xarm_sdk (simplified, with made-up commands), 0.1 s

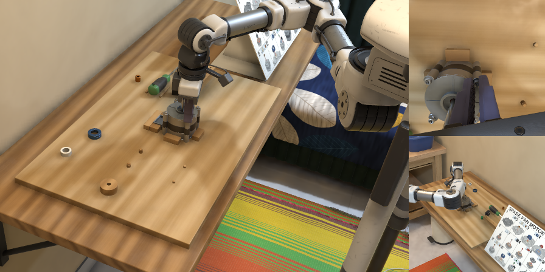R 635 91 98, 0 0 -100, -50 87 0, 7. Base. Camera -33 1008 898, 44 -66 -60, -79 -61 9
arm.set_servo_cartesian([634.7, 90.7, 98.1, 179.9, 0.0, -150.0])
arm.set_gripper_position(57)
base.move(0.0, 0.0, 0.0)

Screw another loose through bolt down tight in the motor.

arm.set_servo_cartesian([634.7, 90.7, 98.1, 179.9, 0.0, -181.0])
arm.set_gripper_position(0)
base.move(0.1, 0.0, 0.0)
